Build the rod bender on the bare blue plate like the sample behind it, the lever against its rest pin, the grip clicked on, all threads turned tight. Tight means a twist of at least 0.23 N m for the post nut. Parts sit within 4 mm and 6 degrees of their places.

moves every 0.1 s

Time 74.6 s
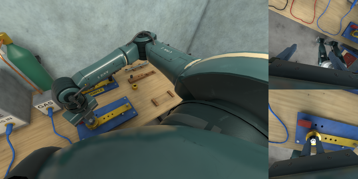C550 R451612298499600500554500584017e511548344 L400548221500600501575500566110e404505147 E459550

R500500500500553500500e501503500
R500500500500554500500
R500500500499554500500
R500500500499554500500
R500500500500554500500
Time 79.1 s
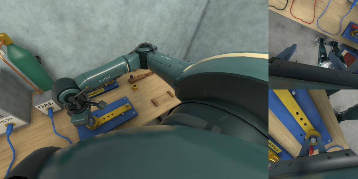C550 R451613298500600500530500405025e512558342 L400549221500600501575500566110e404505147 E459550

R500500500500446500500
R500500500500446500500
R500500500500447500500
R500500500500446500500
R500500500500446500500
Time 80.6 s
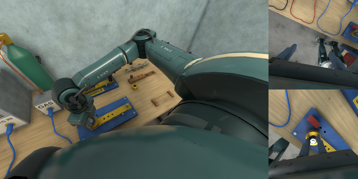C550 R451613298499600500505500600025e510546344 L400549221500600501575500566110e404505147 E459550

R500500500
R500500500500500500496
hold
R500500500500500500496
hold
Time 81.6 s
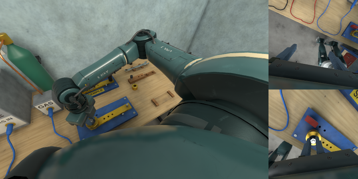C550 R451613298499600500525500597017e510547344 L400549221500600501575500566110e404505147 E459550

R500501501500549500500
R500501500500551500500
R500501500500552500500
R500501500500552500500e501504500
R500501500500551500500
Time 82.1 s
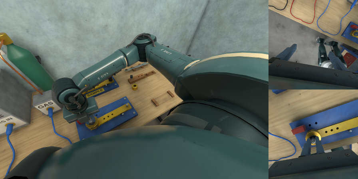C550 R451612298500600500594500535017e511550343 L400549221500600501575500566110e404505147 E459550

R500501500500551500500
R500501500499551501500
R499501500499551501500
R499501500500551500500
R499501500500551500500
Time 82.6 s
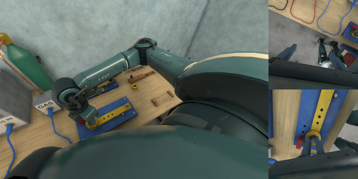C550 R451612298500600500588500452017e512554343 L400549221500600501575500566110e404505147 E459550

R499501500500551500500
R499501500500551500500
R499501500500551501500
R499501500500552501500
R499501500500552501500
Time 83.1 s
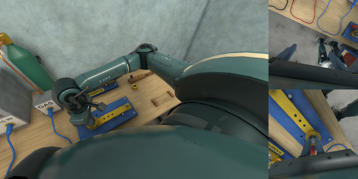C550 R451613298500600500501500400017e513559342 L400549221500600501575500566110e404505147 E459550

R499501500500551500500
R499501500500551500500
R499501501500549501500e501507498
R499501501500540501500
R499501501500529500500
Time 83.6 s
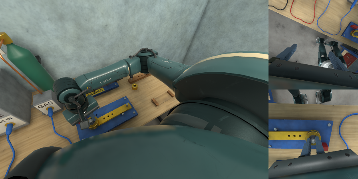C550 R451612298499600500430499429017e513563341 L400548221500600501575500566110e404505147 E459550

R499501501500524500500
R499501501500524500500
R499501501500523500500
R499501501500523501500
R499501501500523501500
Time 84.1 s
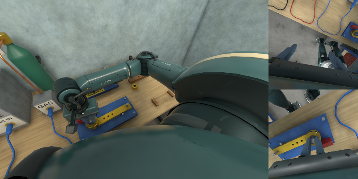C550 R451612298499600499405499470017e514566340 L400548221500600501575500566110e404505147 E459550

R499501501500523500500
R499501501500523500500
R499501501500524500500
R500500500500495500500
hold
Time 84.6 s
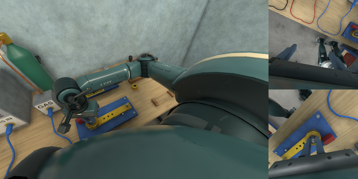C550 R451612298499600500401499488017e514567339 L400548221500600500575500566110e404505147 E459550

hold
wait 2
R500500499500500500490
hold
R500500499500503500500
R500500499500506500500
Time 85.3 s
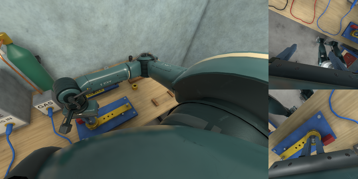C550 R451612298499600500401499488016e514567339 L400548221500600500575500566110e404505147 E459550

R500500499500509500500
R500500499500509500500
hold
R500500499499503500500
hold
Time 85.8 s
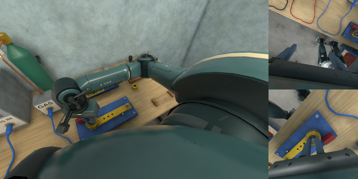C550 R451612298499600500400499497016e514568339 L400548221500600500575500566110e404505147 E459550

hold
hold
R500500499500501500512
hold
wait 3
R500500501500501500500
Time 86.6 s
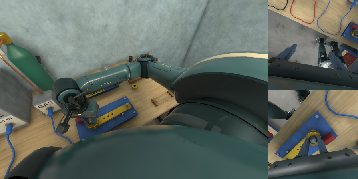C550 R451612297499600500400499498028e514568339 L400548221500600501575500566110e404505147 E459550

R500500501
hold
hold
R500489501500499500500
R500477503500495499524e495482506
R501469510500484496500e493466510
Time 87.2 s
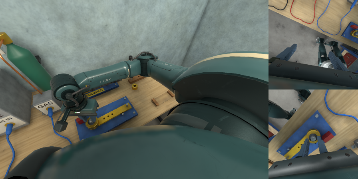C550 R451607298500600500400500496030e513564340 L400548221500600501575500566110e404505147 E459550

R502468519501472492500e492451512
R502474529501467491500e496453510
R502481536501467491500e500461507
R503489541500467491500e503470505
R502494543501466491500
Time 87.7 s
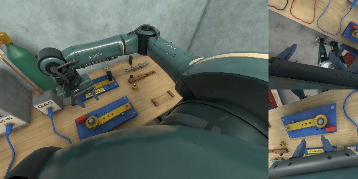C550 R452595314515599506420515442052e512542345 L400548221500600501575500566110e404505147 E459550

R502498542501466491500e503483502
R502499543501466491500e501482501
R501499544501466491500e503485501
R501499544501465491500
R501499543501465491500
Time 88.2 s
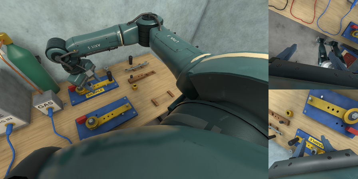C550 R453595338523595520474526407052e513535346 L400549221500600501575500566110e404505147 E459550

R501499543502466491500
R501499543502466491500
R500499543501465491500
R499499543501465491500
R499499543501466491500
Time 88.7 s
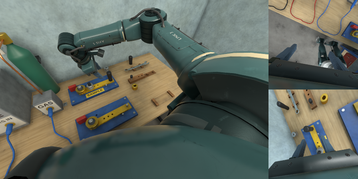C550 R453594361521591537539527412052e516532346 L400549221500600501575500566110e404505147 E459550

R499500542501466491500
R499503542501466491500
R498509541501466491500
R497515539501466491500
R496521535501466491500
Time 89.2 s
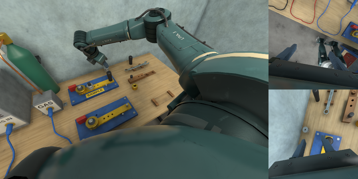C550 R452598384509587548587517453052e520533348 L400549221500600501575500566110e404505147 E459550

R495525532501465491500
R495529528501465491500
R495530525501467491500
R495527519501474493500
R496521512501482495500
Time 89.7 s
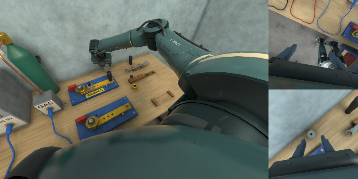C550 R449612398493586550599502510052e520541348 L400548221500600501575500566110e404505147 E459550

R498512506500490498500
hold
hold
hold
hold
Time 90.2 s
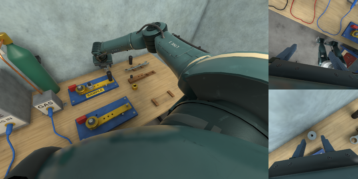C550 R449615400490587549598500519052e520542348 L400549221500600501575500566110e404505147 E459550

R497506504
R495513508
R495518509
R497518510
R498515508
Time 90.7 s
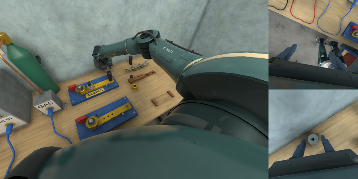C550 R447622404490587549598500519052e515548345 L400549221500600501575500566110e404505147 E459550

R499511506
R499505504
hold
hold
R500500499500500500460
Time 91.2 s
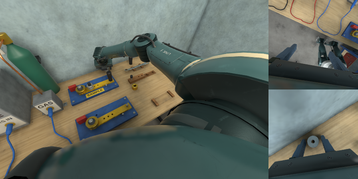C550 R446625406490587549598501519051e513550344 L400549221500600501575500566110e404505147 E459550

R500500500500500500460
R500500500500500500460
R500500500500500500462
hold
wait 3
R500489499500501500500
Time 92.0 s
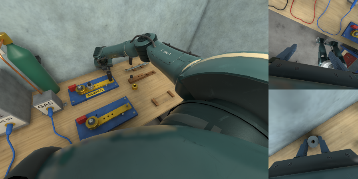C550 R447625406490587549598501519035e513550344 L400549221500600501575500566110e404505147 E459550

R500476498500503500500
R501461496501508500500
R503453490500513500500
R504453479500515500500
R506460469500516500500
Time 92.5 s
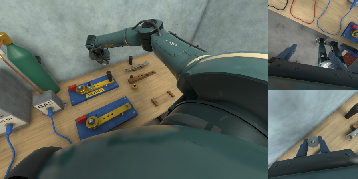C550 R448606400499586550600500502035e516538347 L400549221500600500575500566110e404505147 E459550

R507474459500516500500
R508487451499516500500
R509497447499516500500
R509502446500516500500
R508504445500516500500
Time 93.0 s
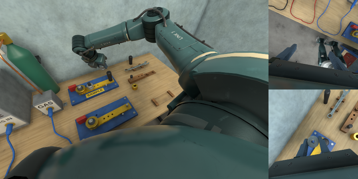C550 R452598378512587549597501476035e518532347 L400549221500600500575500566110e404505147 E459550

R508504445500516500500
R508504445499516500500
R509504444499516500500
R509504445500516500500
R508504444500516500500e480499492
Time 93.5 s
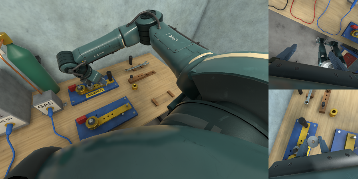C550 R457600349525587544586501449035e512534345 L400549221500600500575500566110e404505147 E459550

R508504444499516499500e478491490
R508504445499516500500e476490488
R508506445499516500500e476495487
R508509447499515500500e476498486
R507519453500515500500e477504486
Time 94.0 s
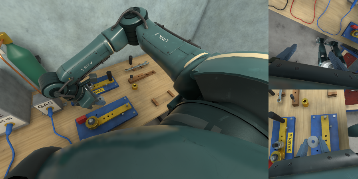C550 R462604317537587533565501424035e500530339 L400548221500600500575500566110e404505147 E459550

R505526462500514500500e479512487
R504528476500511500500
R502523489499507500500
R501514497499504500500
R500504499500501500500
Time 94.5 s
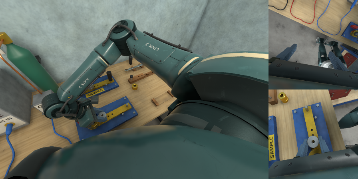C550 R464616305543587526551500414035e493537335 L400548221500600500575500566110e404505147 E459550

hold
hold
hold
R501501500
R502503500
R501504500
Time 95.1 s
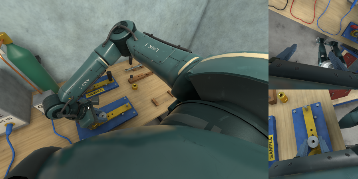C550 R464617305543587526551501414035e493538335 L400548221500600501575500566110e404505147 E459550

R500503500
R500503500
R500503500
R500502500
hold
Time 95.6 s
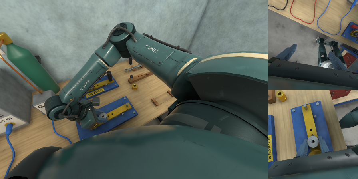C550 R464618305543587526551501414035e493539335 L400548221500600501575500566110e404505147 E459550

hold
R500501500500500500512
hold
hold
hold
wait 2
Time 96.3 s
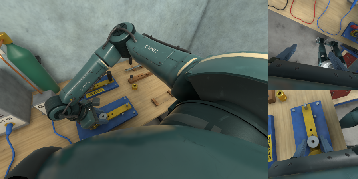C550 R464618305543587526551501414047e493539335 L400548221500600501575500566110e404505147 E459550

R500489500
R500477500
R501465503499500502500
R503458507497500504487
R508461518496500506500
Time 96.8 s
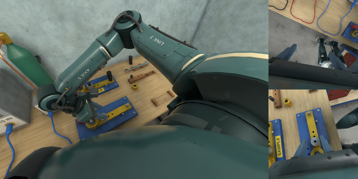C550 R465607306541588525551501414046e498530338 L400548221500600501575500566110e404505147 E459550

R513469530496500507500
R518483538496500507500
R520496542495500507500
R521504545495500507500
R521508545496500507500
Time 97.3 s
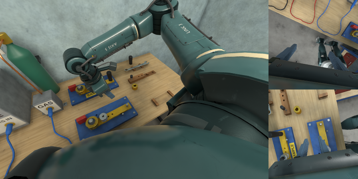C550 R474597327527595516551500414034e525526348 L400548221500600501575500566110e404505147 E459550

R521509544496500507500
R520508544496500507500e548506503
R520508544496500507500e542503499
R520509544496500508500
R521508544496500508500
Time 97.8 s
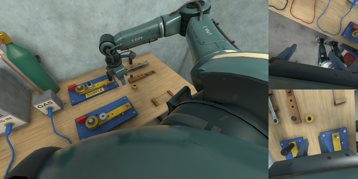C550 R485601351514599508551500414034e551529349 L400548221500600501575500566110e404505147 E459550

R521508544496500507500
R520508543496500507500
R518508540496500506500
R514509530497500505500
R509508520499500503500
